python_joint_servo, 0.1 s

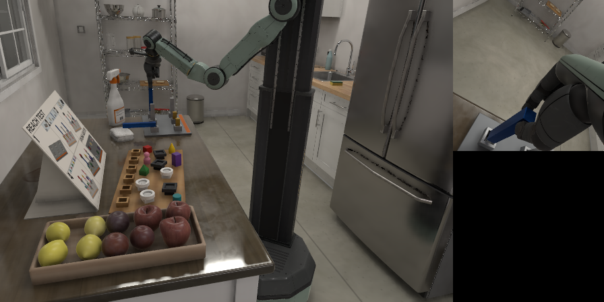R joints 82 36 85 -33 -100 51, 77 -667 1106, 0 0 -100, -81 -59 0, 5, tips 19 38 148, 22 71 150, 8 54 76, -14 51 67. Torso joints 781. Base. Camera 1481 362 1462, -85 -36 -39, -40 91 4
arm.servo_j([1.426, 0.637, 1.479, -0.571, -1.745, 0.882])
arm.gripper.move(0.005)
arm.move_thumb(0.019, 0.038, 0.148)
arm.move_index(0.022, 0.071, 0.150)
arm.move_middle(0.008, 0.054, 0.076)
arm.move_ring(-0.014, 0.051, 0.067)
torso.move(0.781)
base.move(0.000, 0.000, 0.000)

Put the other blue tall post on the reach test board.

arm.servo_j([1.425, 0.636, 1.482, -0.573, -1.745, 0.880])
arm.gripper.move(0.000)
arm.move_thumb(0.022, 0.055, 0.143)
arm.move_index(0.024, 0.054, 0.144)
arm.move_middle(0.008, 0.053, 0.076)
arm.move_ring(-0.014, 0.051, 0.068)
